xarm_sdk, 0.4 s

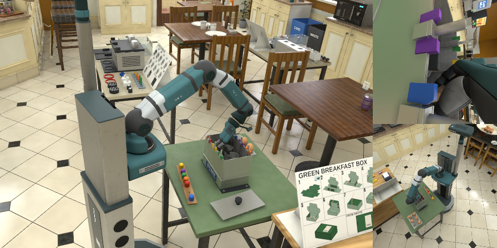R 473 -10 127, -29 46 -84, -84 -54 0, 19, tips 15 23 125, 15 69 125, 6 45 63. Base. Camera -440 -996 1033, 51 69 -51, 82 -57 5
arm.set_servo_cartesian([472.7, -9.8, 127.1, -179.9, 33.1, -57.4])
arm.set_gripper_position(171)
arm.move_thumb(14.8, 22.9, 124.5)
arm.move_index(15.5, 69.1, 125.4)
arm.move_middle(6.5, 45.2, 63.1)
base.move(0.0, 0.0, 0.0)

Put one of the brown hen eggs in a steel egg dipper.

arm.set_servo_cartesian([472.8, -9.8, 120.0, -179.9, 32.9, -57.3])
arm.set_gripper_position(35)
arm.move_thumb(15.8, 33.2, 122.4)
arm.move_index(16.6, 59.3, 123.0)
arm.move_middle(6.5, 44.4, 63.8)
base.move(-0.1, 0.0, 0.0)
